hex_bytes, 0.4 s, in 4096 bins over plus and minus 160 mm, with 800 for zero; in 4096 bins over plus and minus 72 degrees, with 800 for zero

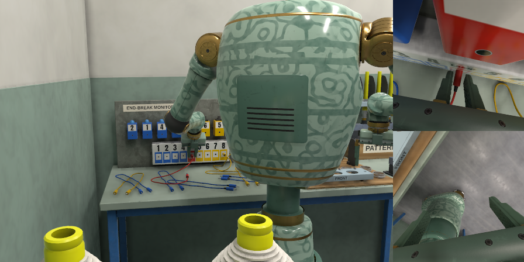R 634 337 1250, 0 100 0, 89 0 -45, 110. L -26 401 1701, -8 87 49, 99 1 14, 21. Base. Camera 470, 0 17 99, 100 1 0

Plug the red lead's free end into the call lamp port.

80080080080080080000074B7D95D77F880080BCEB800800800
